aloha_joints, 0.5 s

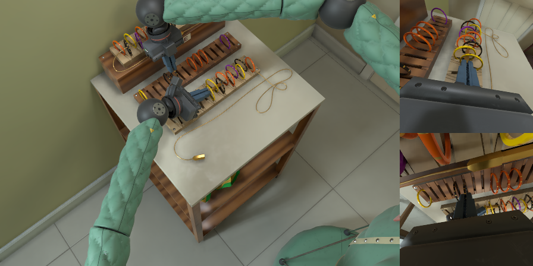R joints 97 11 -96 64 110 -97 56, 900 64 78, -26 1 -97, -5 -100 0, 3. L joints 81 46 -88 102 -42 42 -66, 778 34 35, -5 -91 -42, -100 5 0, 3. Torso joints 482. Camera 337 422 1017, 32 -26 -91, -67 -74 -2
[1.405, 0.811, -1.534, 1.775, -0.734, 0.735, -1.146, 0.03, 1.691, 0.195, -1.667, 1.108, 1.913, -1.699, 0.969, 0.03, 0.482]

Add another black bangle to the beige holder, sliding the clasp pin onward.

[1.413, 0.815, -1.545, 1.766, -0.720, 0.739, -1.169, 0.16, 1.756, 0.273, -1.635, 1.300, 1.934, -1.713, 1.036, 0.00, 0.483]
